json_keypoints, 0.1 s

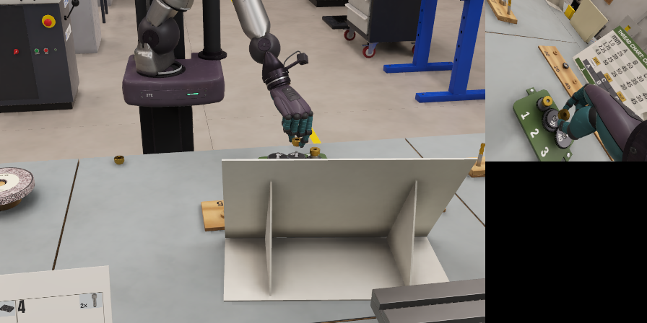R 401 339 89, 1 0 -100, 86 52 1, 10, tips 15 30 124, 15 64 125, 6 45 63, -10 43 56, -22 42 51. Base. Camera 1657 86 699, -88 8 -47, 9 100 0
{"arm": {"points": [400.4, 338.7, 209.0, 388.7, 331.4, 88.9, 414.1, 346.7, 89.2], "thumb": [15.0, 29.8, 123.6], "index": [15.1, 63.8, 125.0], "middle": [6.5, 45.1, 62.6], "ring": [-9.9, 42.9, 55.7], "little": [-21.6, 41.6, 51.2]}, "base": [0.0, 0.0, 0.000]}

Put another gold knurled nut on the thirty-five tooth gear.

{"arm": {"points": [399.9, 339.4, 207.6, 391.8, 334.6, 87.6, 408.9, 345.0, 87.7], "thumb": [16.4, 41.6, 120.3], "index": [16.8, 50.9, 121.1], "middle": [6.5, 44.6, 62.8], "ring": [-10.2, 42.4, 55.8], "little": [-21.0, 40.7, 51.4]}}
